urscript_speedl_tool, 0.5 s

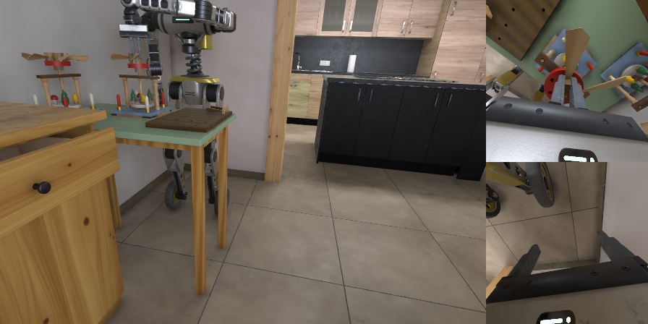R -546 562 1855, 6 100 6, -99 5 16, 110. L -461 -2 1235, 4 100 -4, -96 2 -29, 10. Base. Camera 1032, 1 36 93, 100 -4 0

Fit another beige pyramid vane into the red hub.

speedl(in_tool([0.000, 0.000, 0.000, 0.00, 0.00, 0.00]), a=5) # right
rq_move(0) # right
speedl(in_tool([0.001, 0.000, 0.003, 0.00, 0.00, 0.00]), a=5) # left
rq_move(208) # left
set_base([0.000, 0.000, 0.000])
